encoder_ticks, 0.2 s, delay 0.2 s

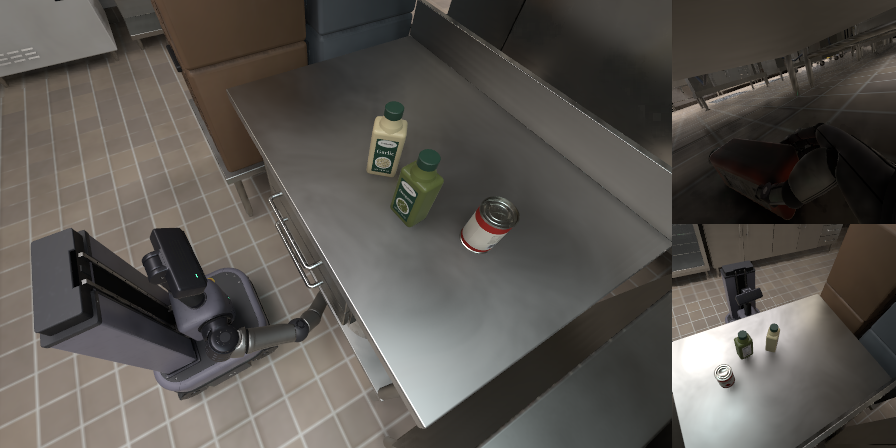R joints 64 17 81 52 -9 51 7, 722 -94 61, 84 37 -40, 41 -91 1, 53, tips 13 8 104, 18 73 105, 3 73 105, -10 72 102. Torso joints 14. Camera 296 -507 1495, 27 45 -85, 87 -49 2
2776,2242,2970,2639,1943,2632,2123,53,13,8,104,18,73,105,3,73,105,-10,72,102,14

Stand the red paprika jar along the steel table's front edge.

2776,2276,2966,2701,1941,2659,2126,38,14,41,97,17,49,102,3,64,104,-10,67,101,14
